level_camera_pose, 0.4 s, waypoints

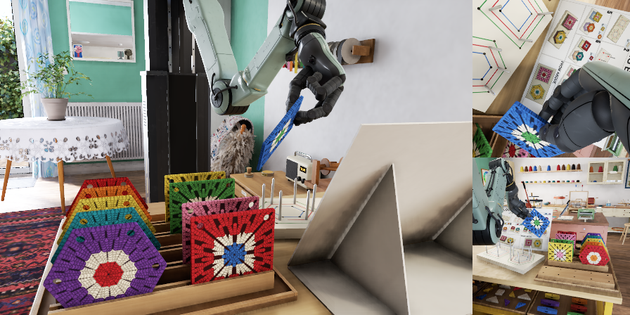R 122 48 676, -57 67 -48, 82 48 -31, 1, tips 20 45 149, 31 65 150, 8 65 150, -13 51 67. Camera 304, 0 20 98, 100 -2 0
R530512419443567452582548469001t500500500i500500500m500500500r500500500

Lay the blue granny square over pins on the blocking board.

R551519435456533416557582502000t501512496i499495498m499494497r500499501
